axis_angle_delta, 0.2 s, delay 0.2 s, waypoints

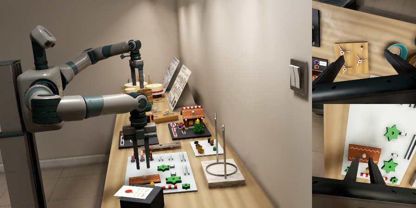R 483 -520 78, 0 0 -100, 100 -4 0, 28. L 553 450 226, 0 0 -100, -28 96 0, 128. Base. Camera 411 -1873 643, 10 97 -23, 99 -13 -8

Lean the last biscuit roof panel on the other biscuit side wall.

right position: 0.1 0.5 -1.5
left position: 0.0 0.0 0.0; rotation: 0.54 -0.02 -0.84 0.5
base: 0.0 0.0 0.0
